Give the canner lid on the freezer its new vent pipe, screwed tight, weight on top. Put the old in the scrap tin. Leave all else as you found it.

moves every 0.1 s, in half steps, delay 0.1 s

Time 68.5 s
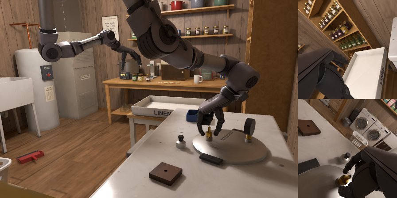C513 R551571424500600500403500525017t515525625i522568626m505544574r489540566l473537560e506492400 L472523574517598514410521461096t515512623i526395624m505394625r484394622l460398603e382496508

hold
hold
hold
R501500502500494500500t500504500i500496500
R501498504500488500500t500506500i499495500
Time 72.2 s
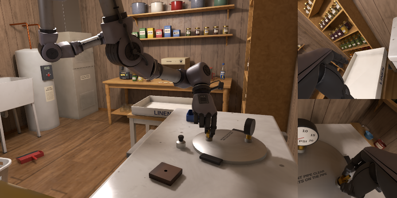C513 R550571423501600501475501403006t513532625i522561626m505545563r488542556l472540551e486497416 L472523574517598514410521461096t515512623i526395624m505394625r484394622l460398603e382496508

R501500504499588504500
R499500502499560504500t501499500i500500499
R499498502501530502500t501499500i500500499
Rt501496500i500503500
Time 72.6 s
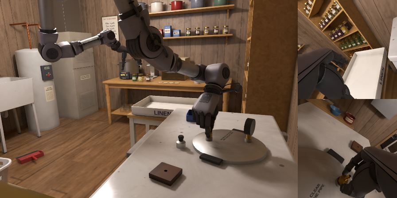C513 R550571424500600500434500425009t513530625i522563626m505545563r488542556l472540551e497493417 L472523574517598514410521461096t515512623i526395624m505394625r484394622l460398603e382496508

Rt501493500i500506500m500499505r500499504l500499503
Rt501495500m500500506r500498506l500498505
R500500500500496500500t501498500i500503500m500500506r500498507l500498505
R499500498500472500500t501501500m500500506r500499505l500499505
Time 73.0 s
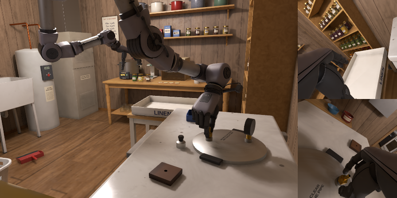C513 R550571424500600500434500424017t515524625i522568626m505544569r489540562l473538556e497493417 L472523574517598514410521461096t515512623i526395624m505394625r484394622l460398603e382496508

R499502498500442500500i500499500m500499505r500500504
R498502499500416500500
R499500496500398500500
R501500496499390498500m500500501
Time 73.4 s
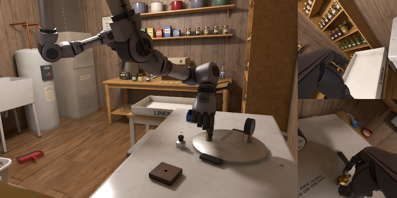C513 R550571424499600501487501401015t515525625i522568626m505543574r489540566l473537559e484498415 L472523574517598514410521461096t515512623i526395624m505394625r484394622l460398603e382496508

R501502496499386498500
R501500498499388498500
R501500498499386498500
R503500497501386498500
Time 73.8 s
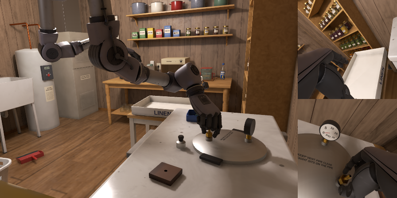C513 R550572423498600500565501424015t515525625i522567626m505543574r489540566l473537559e466501404 L472523574517598514410521461096t515512623i526395624m505394625r484394622l460398603e382496508

R503500497501386498500
R503498497501386498500
R504498499502386499500
R504498501502392499500
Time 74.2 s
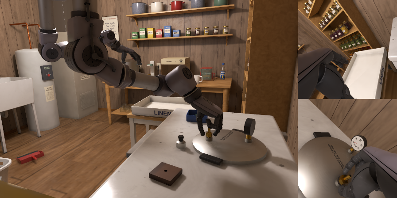C513 R551572423498600499600502500015t515525625i522567626m505543574r489540566l473537559e458500386 L472523574517598514410521461096t515512623i526395624m505394625r484394622l460398603e382496508

R504498501504400499500
R502498501504400499500
R504498501502400499500
R503498503502398501500
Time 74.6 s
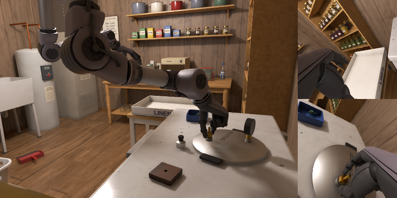C513 R551572423500600498573501568015t515525625i522567626m505543574r489540566l473537559e466497372 L472523574517598514410521461096t515512623i526395624m505394625r484394622l460398603e382496508

R503498503502396501500
R503498503502392501500
R501498504503390503500
R500498506503386503500
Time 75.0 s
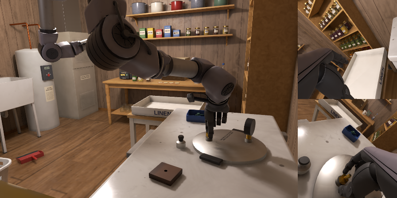C513 R551572423500600498502502600015t515525625i522567626m505543574r489540566l473537559e486494368 L472523574517598514410521461096t515512623i526395624m505394625r484394622l460398603e382496508

R501496504502386501500
R499498504501388502500
R497498505501386502500
R497498503499388502500t500503500i500497500
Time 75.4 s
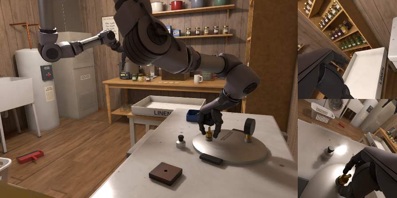C513 R551572424501600500426501567015t515525625i522567626m505543574r489540566l473537559e502493386 L472523574517598514410521461096t515512623i526395624m505394625r484394622l460398603e382496508

R496498501499388502500t500506500i500494500
R496496501499392502500
R497496503497410503500t500505500i500494500
R498498501496436501500t500501499i500497499
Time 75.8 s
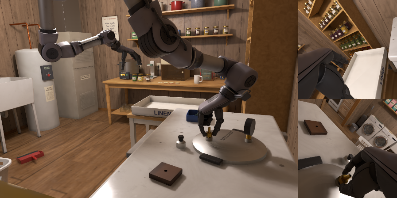C513 R551572424500600501400500498008t515530625i522562626m505543574r489540566l473537559e507491407 L472523574517598514410521461096t515512623i526395624m505394625r484394622l460398603e382496508

R500498500498468501500t500506498i499493498m500500499
R500500500498490501500t501511497i499488496m500500497r500500497l500500498
Rt501515496i499486495
Rt501511497i499490496m500500497r500500497l500500497
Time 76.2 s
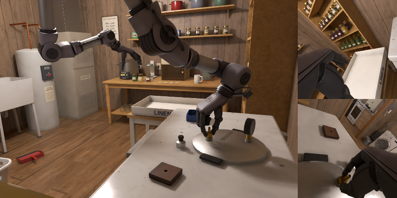C513 R550572424499600500401499483005t515532624i522561626m505544572r489540563l473537558e507490410 L472523574517598514410521461096t515512623i526395624m505394625r484394622l460398603e382496508

R500498500500510500500t501505499i500494498m500500497r500500497
R502500499500536500500m500500497l500500498
R502500499500566500500m500500497r500500497l500500498
R504500499500592500500m500500497
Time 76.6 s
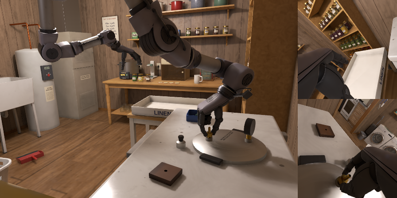C513 R551572424500600500400500509005t514532624i522561626m505544568r489540560l473537555e507491405 L472523574517598514410521461096t515512623i526395624m505394625r484394622l460398603e381496508

R504500499500608500500t502507498i499492497m500500497r500501498l500501498
R504500499500612500500t502508498i499490497m500500497r500501498
R503500497502614499500t502510497i499489496r500501498l500501498
R503500497502612499500t503511497i499488496m500501498r500501498
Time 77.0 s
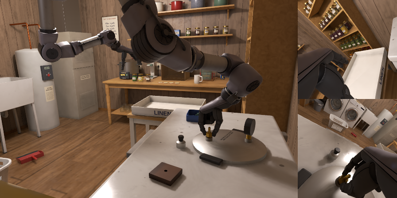C513 R551572424500600498439501579005t514533624i522561625m505544565r488541557l473538553e500493383 L472523574517598514410521461096t515512623i526395624m505394625r484394622l460398603e381496508

R501500498502614499500t503512496i499486495l500501499
R501500498501614498500r500501499l500501499
R501500496501614498500t503513496l500501499
R501500496501610498500l500501499
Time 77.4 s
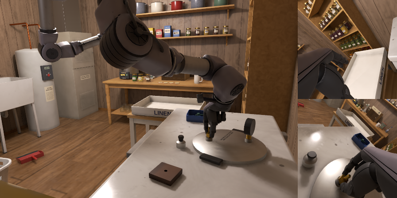C513 R552572423499600499520502598005t514532624i522560625m505545563r488543556l472540551e482494367 L472523574517598514410521461096t515512623i526395624m505394625r484394622l460398603e381496508

R499500496501606498500m500500499
R499498498501602498500
R499498498499600498500
R498500499498598499500
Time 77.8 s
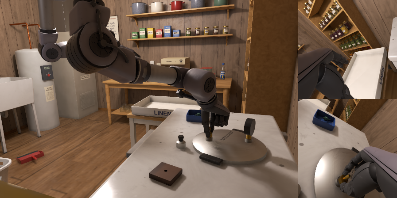C513 R551572423498600500583501555005t514532624i522560625m505545562r488543556l472540551e464498374 L472523574517598514410521461096t515512623i526395624m505394625r484394622l460398603e382496508

R498500501497598497500
R498500501497604497500
R498500501498606499500
R498500501498612499500
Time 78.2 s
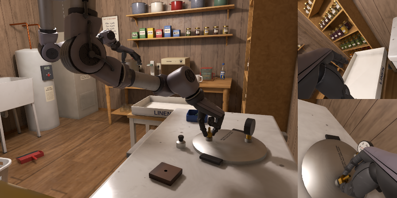C513 R551572423499600501598501482005t514532624i522560625m505545562r488543556l472540551e458500389 L472523574517598514410521461096t515512623i526395624m505394625r484394622l460398603e382496508

R499500502498614499500
R499500502498612501500
R499498502498612501500
R499498504496614501500
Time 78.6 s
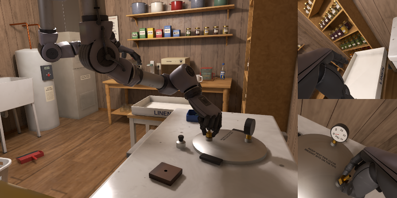C513 R550572423500600501551501414005t513532624i522560625m505545562r488543556l472540551e468501406 L472523574517598514410521461096t515512623i526395624m505394625r484394622l460398603e382496508

R499500504497612503500
R501500504499616502500t502507498i499494498
R501498504499614502500t501500500i500499500
R501498504499602502500t500499500i500501500
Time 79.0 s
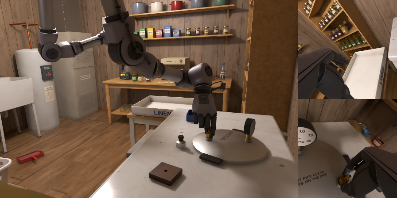C513 R550572424501600501470501404006t513532624i522561625m505545562r488543556l472540551e488496416 L472523574517598514410521461096t515512623i526395624m505394625r484394622l460398603e382496508

R501498504499582502500t501499500
R499498502499552502500t501499500i500500499
R498500501499524502500t501499500
R500500500501506502500t500495500i500504500m500500501
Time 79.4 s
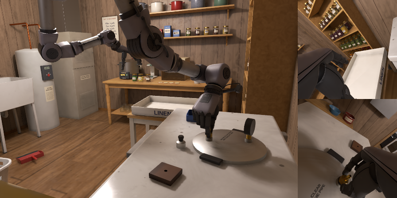C513 R550572424500600499434500425009t513530624i522563625m505545562r488543556l472540551e498493417 L472523574517598514410521461096t515512623i526395624m505394625r484394622l460398603e382496508

Rt501494500i500505500m500499505r500498505l500499504
Rt501496500i500505500m500498507r500499505l501497505
R498500501500482500500i500502500m500499507r500499505l501498506
R498500499500454500500t501500500m500500506r500499505l500499505
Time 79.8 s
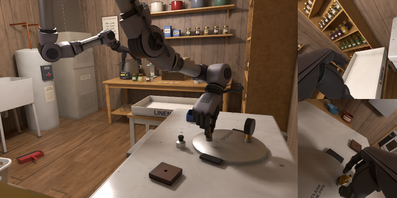C513 R550572424500600500437500422016t514525624i522568625m505543569r488541561l473538556e497493417 L473523574517598514410521461096t515512623i526395624m505394625r484394622l460398603e382496508

R498502499500424500500m500501504r500499505
R499502496500402500500m500501503l500500502
R499500496500392500500
R499500496501388498500m500500501
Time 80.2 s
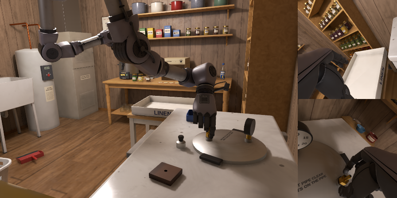C513 R550572423499600500500500400016t515525624i522568625m505544574r489540566l473538559e482498414 L472523574517598514410521461096t515512623i526395624m505394625r484394622l460398603e382496508

R503500497501386498500
R501500498499386498500
R503498497501384498500
R503500497501388498500
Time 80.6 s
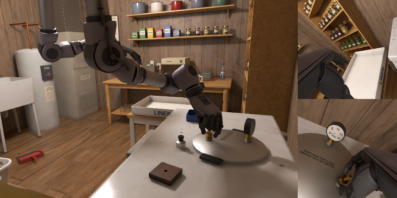C513 R550572423498600500575501434016t515525624i522568625m505544574r489540566l473538559e464501401 L472523574517598514410521461096t515512623i526395624m505394625r484394622l460398603e382496508

R504500499501386498500
R504498499503388497500
R504498499504386499500
R504498499504394499500
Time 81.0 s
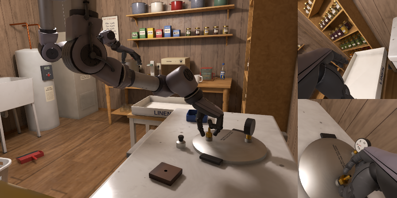C513 R551572423498600499599502512016t515525624i522568625m505544574r489540566l473538559e459500383 L472523574517598514410521461096t515512623i526395624m505394625r484394622l460398603e382496508

R505498503504398499500
R503498503502398499500
R503498503502398499500
R503496503502398501500
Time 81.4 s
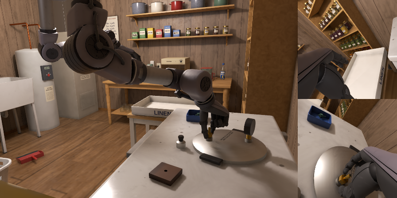C513 R551572423500600499564501577016t515525624i522568625m505544574r489540566l473538559e469497370 L472523574517598514410521461096t515512623i526395624m505394625r484394622l460398603e382496508

R501496504502394501500
R501498504502390501500
R502498506503388503500
R502496506503384503500
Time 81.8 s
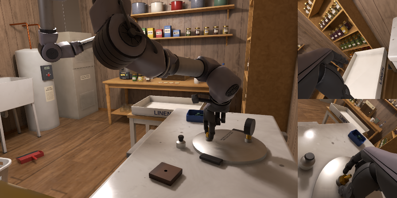C513 R551572424500600499487501599016t515525624i522568625m505544574r489540566l473538559e489494370 L472523574517598514410521461096t515512623i526395624m505394625r484394622l460398603e382496508

R499496504502386501500
R497498503501384502500
R497498505499386502500
R497496505499388502500t500504500i500496500
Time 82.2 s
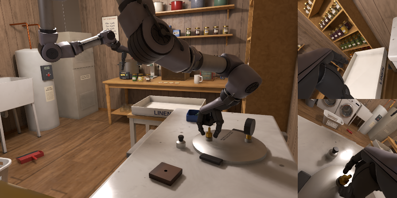C513 R551572424501600500417500556016t515525624i522568625m505544574r489540566l473538559e503493390 L472523574517598514410521461096t515512623i526395624m505394625r484394622l460398603e382496508

R494496502499386502500
R496496501498402501500t500504500i500496500
R496498501498422501500t500504500i500496500
R498498501498456501500i500496500
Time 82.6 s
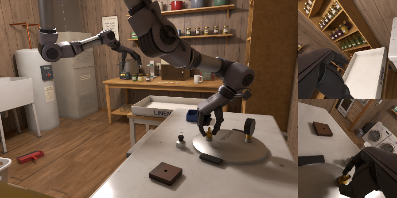C513 R550572424500600501400500493010t515529624i522564625m505544574r489540566l473538559e506491406 L472523574517598514410521461096t515512623i526395624m505394625r484394622l460398603e382496508

R500498500498484501500t500499500i500496500
Ri500495500
R500500500t501505499i500496499
Rt501510498i499492497m500500497r500500497l500500498
R502500501500524500500t501509498i500494497
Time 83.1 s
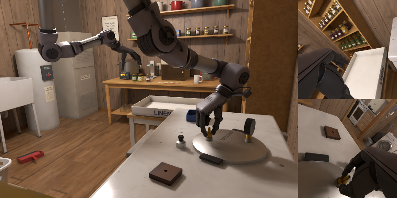C513 R550571424500600500402500480007t515530624i522560626m505544574r489540566l473538559e506491410 L472523574517598514410521461096t515512623i526395624m505394625r484394622l460398603e382496508

R502500501500556500500i499492497m500500497r500500497l500500497
R502500499500584500500m500500497r500500497
R502500499500602500500t501508498i499491497m500500497l500500498
R504500499501612502500t502509498i499490497m500500497r500500497l500500498
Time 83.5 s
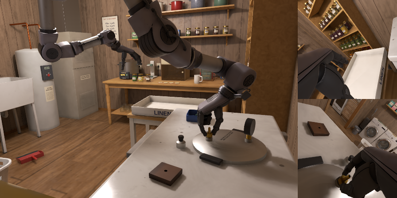C513 R551572424500600500404500527006t514531624i522560625m505544570r489540561l473538556e505492397 L472523574517598514410521461096t515512623i526395624m505394625r484394622l460398603e381496508

R504500499502614501500t502511497i499489496m500500497r500501497l500500498
R503500497502616499500t503512497i499487496m500500497l500501498
R503500497502616499500t503513497i499486495m500500497r500501498l500501498
R501500498502616499500m500500497r500501498l500501498
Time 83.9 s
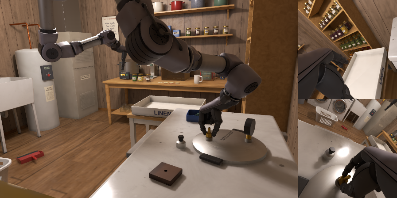C513 R551572424499600499457501590005t514532624i522560625m505544566r488541558l473538554e494494374 L472523574517598514410521461096t515512623i526395624m505394625r484394622l460398603e381496508

R501500496502612499500t504513496m500501498l500501498
R501500496502612499500m500501498r500501499
R499500496499608498500
R499500496499606498500
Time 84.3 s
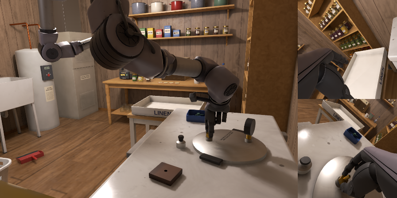C513 R551572423498600500539501592005t514532624i522560626m505545563r488543556l472539551e475495367 L472523574517598514410521461096t515512623i526395624m505394625r484394622l460398603e381496508

R499500496499602498500
R497500497499600498500
R497500497497598497500
R495500497498600499500
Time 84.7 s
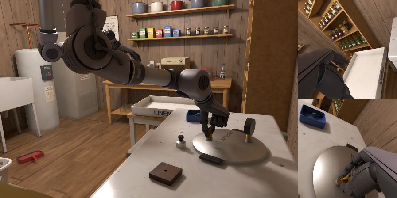C513 R551572423498600501592501540005t514532624i522560626m505545562r488543556l472539551e460499379 L472523574517598514410521461096t515512623i526395624m505394625r484394622l460398603e382496508

R496500499498604499500
R496502499496610499500
R496500501496614499500
R496500501498616501500
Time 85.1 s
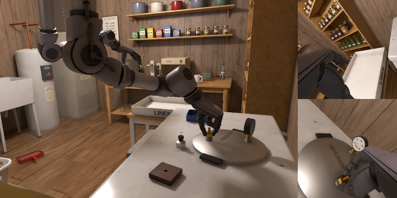C513 R551572423499600501593501462005t514532624i522560626m505545562r488543556l472539551e460501396 L472523574517598514410521461096t515512623i526395624m505394625r484394622l460398603e382496508

R496500501498614501500
R497500503496612501500
R497500503497614503500
R497500503497614503500t503509498i499491497l500501500
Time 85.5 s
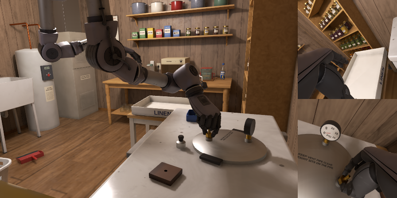C513 R550572423500600501532501405005t514532624i522560625m505545562r488543556l472539551e475500411 L472523574517598514410521461096t515512623i526395624m505394625r484394622l460398603e382496508

R499500504499614502500t501503499i500497499l500501500
R499500504499608502500t500499500i500501500l500499500
R499500502499592504500l500499500
R501498502499566504500t500499500
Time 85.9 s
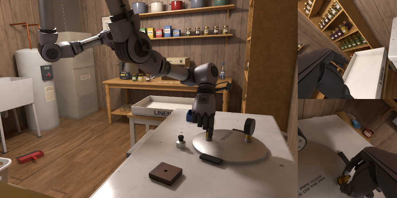C513 R550572424501600500453501412008t514531624i522562626m505545562r488543556l472539551e494495417 L472523574517598514410521461096t515512623i526395624m505394625r484394622l460398603e382496508

R499498502499536502500i500501500
R500498500501512502500t500497500i500503500
R498500501t501494500i500506499m500499504r500499503l500499503
Rt501495500m500498507r500499505l500499505
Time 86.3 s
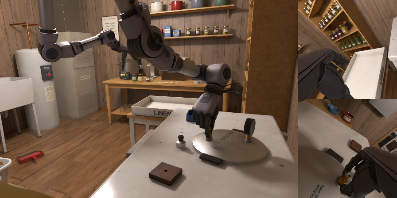C513 R550572424500600500433500425011t513528624i522564626m505545563r488543556l472539551e498493417 L472523574517598514410521461096t515512623i526395624m505394625r484394622l460398603e382496508

R500500500500498500500t501498500i500503500m500499508r500499505
R500500500500478500500m500500506r500499505l500499505
R499500498500448500500m500500504r500499505
R498502499500420500500i500499500m500500503r500499504
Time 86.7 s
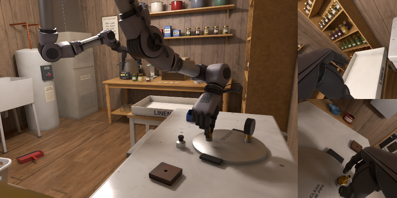C513 R550572424499600500443500418016t514525624i522568625m505543572r489541563l473537558e494494417 L473523574517598514410521461096t515512623i526395624m505394625r484394622l460398603e382496508

R499502496499400498500
R501500496499390498500
R501500496499388498500
R501500498499388498500
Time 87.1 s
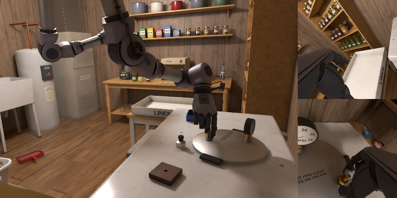C513 R550572423499600500515500401015t515525624i522567625m505543574r489540566l473537559e475500411 L472523574517598514410521461096t515512623i526395624m505394625r484394622l460398603e382496508

R501500498501388498500
R503500497501386498500
R503500497501388498500
R504500499501386498500
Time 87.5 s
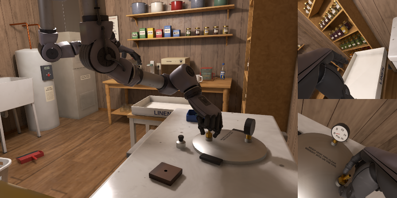C513 R550572423498600499584501445015t515525624i522567625m505543574r489540566l473537559e460501396 L472523574517598514410521461096t515512623i526395624m505394625r484394622l460398603e382496508

R504498499501388498500
R504498499501392498500
R504498501504398499500
R504498501504400499500
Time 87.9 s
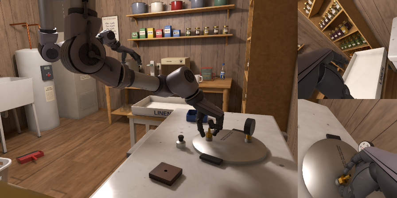C513 R551572423499600498597501524015t515525624i522567625m505543574r489540566l473537559e460499380 L472523574517598514410521461096t515512623i526395624m505394625r484394622l460398603e382496508

R504498501502402499500
R503498503502400499500
R504496505502398501500
R503498503502394501500
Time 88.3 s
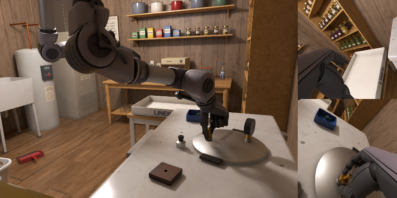C513 R551572423500600499564501577015t515525624i522567625m505543574r489540566l473537559e469497370 L472523574517598514410521461096t515512623i526395624m505394625r484394622l460398603e382496508

R503498503502388501500
R501498504501386502500
R500496506501388502500
R499496504501386502500
